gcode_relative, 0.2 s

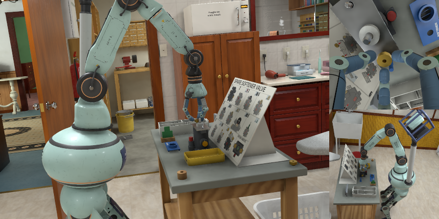R 393 -3 126, 0 0 -100, -50 87 0, 29, tips 0 -23 147, 19 11 147, -19 12 146. Base. Camera 99 -1384 449, 11 97 -19, 99 -13 -9

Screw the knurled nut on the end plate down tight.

G91 G1 X0.0 Y0.0 Z0.0 A0.0 B0.0 C0.0 S19.3
M100 (thumb) 0.0 6.0 0.0
M100 (index) -4.2 -3.0 0.1
M100 (middle) 3.1 -3.1 1.0
